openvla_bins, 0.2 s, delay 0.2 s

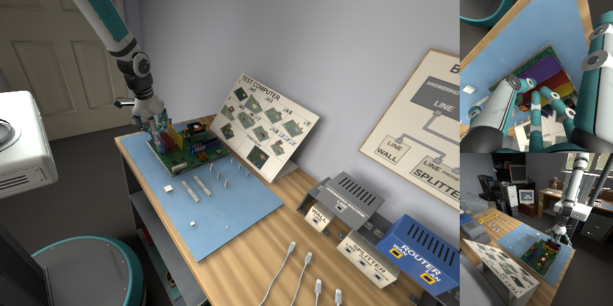R -273 -83 792, 0 69 73, 79 -45 42, 12, tips 0 -14 146, 113 -37 129, 8 12 147, -9 11 147, -112 -36 130. Base. Camera 581, 17 -76 -62

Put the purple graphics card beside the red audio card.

128 126 127 128 128 128 19 128 128 128 128 128 128 128 128 128 128 128 128 128 128 128 128 128 128
